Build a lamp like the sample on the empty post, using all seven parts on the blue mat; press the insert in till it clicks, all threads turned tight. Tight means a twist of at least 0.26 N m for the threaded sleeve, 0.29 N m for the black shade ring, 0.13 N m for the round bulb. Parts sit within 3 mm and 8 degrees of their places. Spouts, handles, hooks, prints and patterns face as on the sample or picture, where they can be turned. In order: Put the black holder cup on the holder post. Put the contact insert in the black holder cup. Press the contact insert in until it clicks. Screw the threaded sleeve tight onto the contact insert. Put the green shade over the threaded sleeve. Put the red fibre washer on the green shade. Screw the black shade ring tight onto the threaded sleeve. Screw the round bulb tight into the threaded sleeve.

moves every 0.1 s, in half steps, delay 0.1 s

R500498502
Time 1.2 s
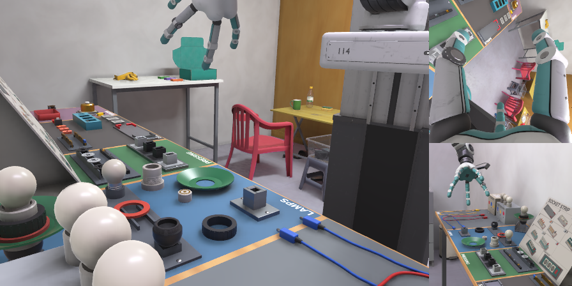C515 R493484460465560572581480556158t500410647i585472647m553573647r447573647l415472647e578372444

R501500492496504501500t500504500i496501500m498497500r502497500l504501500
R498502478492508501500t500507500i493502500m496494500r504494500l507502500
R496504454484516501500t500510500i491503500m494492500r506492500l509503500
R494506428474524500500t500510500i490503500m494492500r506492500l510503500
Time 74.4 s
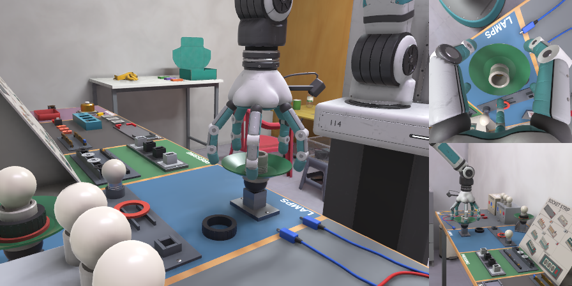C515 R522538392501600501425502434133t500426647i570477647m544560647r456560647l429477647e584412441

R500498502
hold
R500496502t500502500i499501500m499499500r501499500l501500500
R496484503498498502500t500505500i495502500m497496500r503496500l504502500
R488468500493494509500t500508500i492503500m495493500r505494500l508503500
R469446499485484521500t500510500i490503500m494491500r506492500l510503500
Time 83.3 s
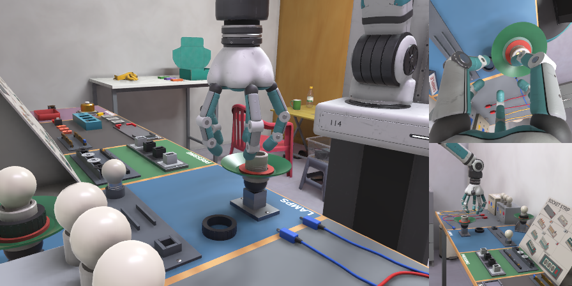C515 R509530378503600504581500441072t500456647i541486646m526536646r474535646l459487646e572418430

R459578450503470495500
R477590473501474496500
R490574491500480498500
R498546500500488500500
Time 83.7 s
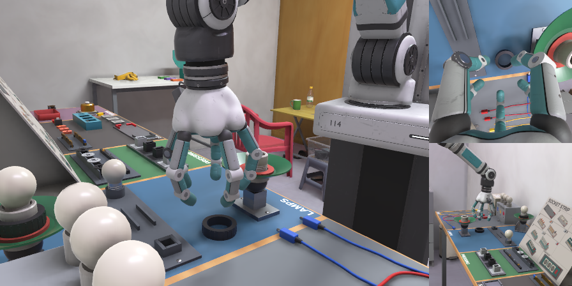C515 R501547368507599508592497460072t500456647i541486646m526536646r474535646l459487646e560428419

R501520504500494500500
hold
R500498502
hold
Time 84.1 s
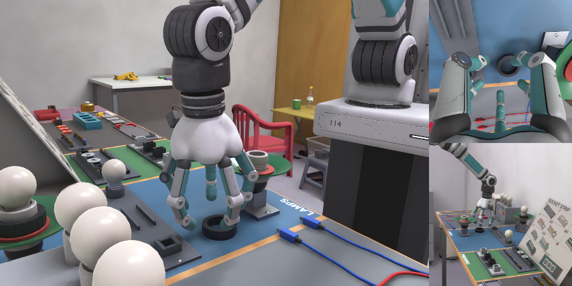C515 R501551368506599508593497464072t500456647i541486646m526536646r474535646l459487646e559429418

hold
R505506505
R508514511
R513524514
R513530516498502500500
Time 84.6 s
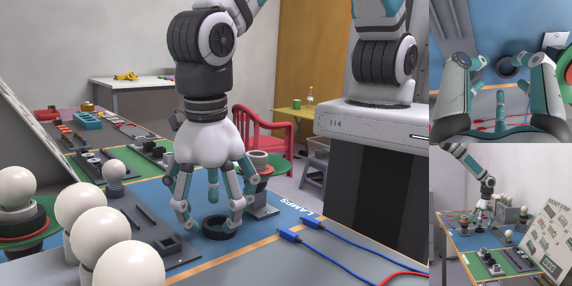C515 R503554370506599508593497464072t500456647i541486646m526536646r474535646l459487646e559429418

R511528514
R506520509
R503510506
hold
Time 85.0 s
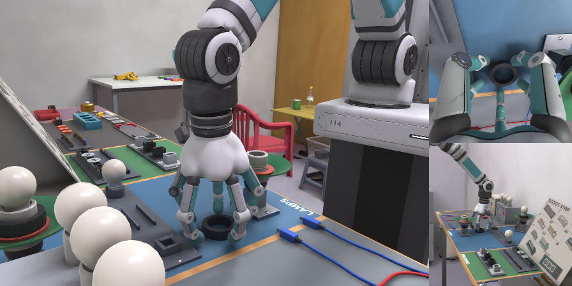C515 R504559371506600507593497463072t500456647i541486646m526536646r474535646l459487646e558430417

hold
R500500502t500502499i499501500r501499500l501500500
R500502502t500506499i496502500m498497500r503496500l504501500
hold
Rt500504500i496501500m498497500r503496500l504501500
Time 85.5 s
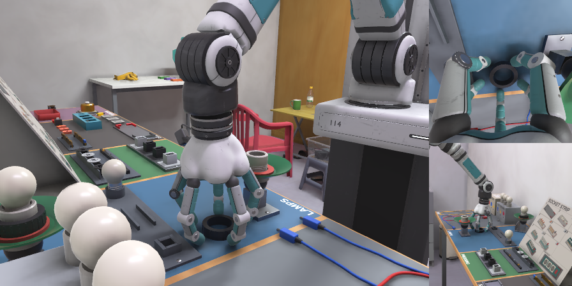C515 R504560372506600507593497463066t500461646i539488646m525534646r476533646l462488646e558430417

Rt500504500i496501500m498497500r503496500l504501500
Ri496501500m498497500l504501500
Rt500504500m498497500r503497500l504501500
Rt500504500i496501500m498497500r503497500l504501500
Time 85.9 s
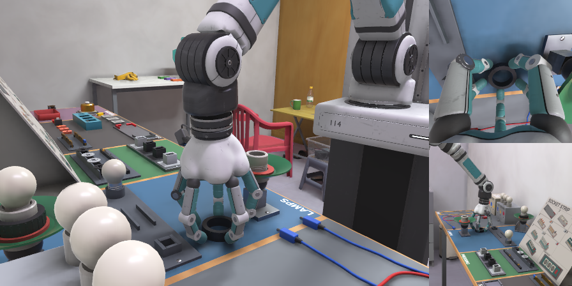C515 R504560372506600507593497463057t500465646i535489646m523531646r479529646l466489646e558430417

Rm498497500r503496500l504501500
Rt500504500i501500500m498497500r500501500l504502500
Rt500504500m500501500r500501500l504502500
Rt500499500l504502500
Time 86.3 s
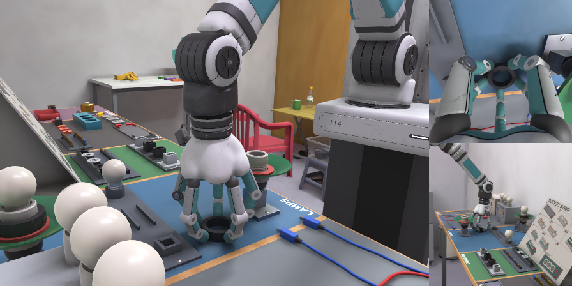C515 R504560372506600507593497463054t500469647i535489646m522530646r479529647l470491647e558430417

Rt500503499i495502499m496496499r504494498l504501499
Rt500511496i483505494m488484494r511484493l515504494
Rt500519491i473509487m483476487r517476486l525508486
Rt500521490i472510486m482475486r518476485l528510484
R500496502
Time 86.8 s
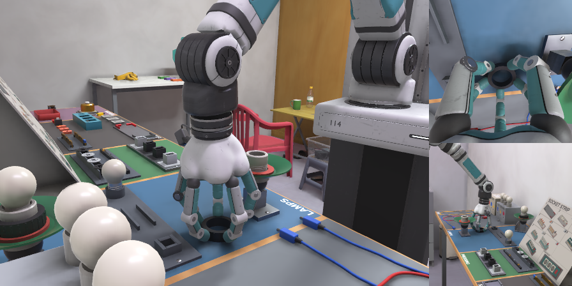C515 R504560372506600507593497463049t500470646i532489646m521528646r480526646l472491646e558430417

R500484502m482477486
R500466502500498500500i473509486l526509485
R500440502500484500500
R500418502500470500500
